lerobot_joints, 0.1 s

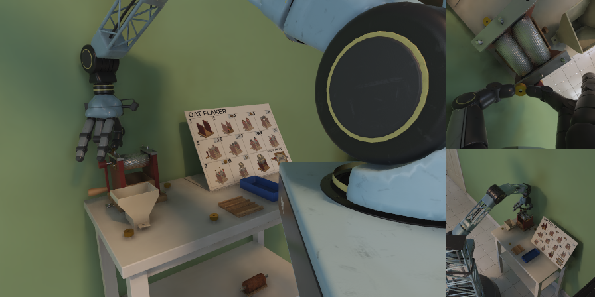R joints 56 50 22 73 -19 60 -121, 653 -562 963, 0 0 -100, 1 100 0, 18, tips 0 -22 157, 30 120 161, 0 19 159, -30 120 160. Torso joints 506. Base. Camera 216 295 1155, 9 -97 -22, -100 -9 -4
{"j1.pos": 55.9, "j2.pos": 50.2, "j3.pos": 21.8, "j4.pos": 73.3, "j5.pos": -19.3, "j6.pos": 60.0, "j7.pos": -120.8, "grip.pos": 12, "thumb_x.pos": 0.0, "thumb_y.pos": -21.8, "thumb_z.pos": 156.7, "index_x.pos": 30.3, "index_y.pos": 119.8, "index_z.pos": 161.1, "middle_x.pos": 0.0, "middle_y.pos": 19.2, "middle_z.pos": 158.6, "ring_x.pos": -30.3, "ring_y.pos": 120.3, "ring_z.pos": 160.4, "t1.pos": 506.4, "forward.pos": 0.0, "left.pos": 0.0, "turn_left.pos": 0.0}

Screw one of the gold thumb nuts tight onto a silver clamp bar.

{"j1.pos": 55.5, "j2.pos": 50.1, "j3.pos": 21.1, "j4.pos": 73.3, "j5.pos": -18.6, "j6.pos": 60.0, "j7.pos": -118.2, "grip.pos": 2, "thumb_x.pos": 0.0, "thumb_y.pos": -5.8, "thumb_z.pos": 148.7, "index_x.pos": 30.3, "index_y.pos": 111.8, "index_z.pos": 167.1, "middle_x.pos": 0.0, "middle_y.pos": -6.8, "middle_z.pos": 143.6, "ring_x.pos": -30.3, "ring_y.pos": 112.3, "ring_z.pos": 166.4, "t1.pos": 506.4, "forward.pos": 0.1, "left.pos": 0.0, "turn_left.pos": 0.0}
